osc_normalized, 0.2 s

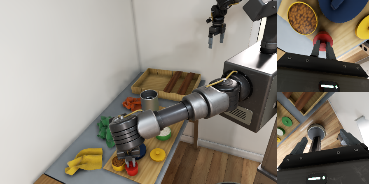R 484 -308 426, 0 0 -100, 0 -100 0, 110. L 369 540 69, 0 0 -100, -56 -83 0, 20. Base. Camera -265 858 961, 70 -47 -54, -62 -78 -12

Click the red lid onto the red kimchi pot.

[0.000, 0.000, 0.000, 0.000, 0.000, 0.000, -1.00, -0.010, -0.001, -0.015, 0.000, 0.000, 0.000, 1.00, 0.000, 0.000, 0.000]
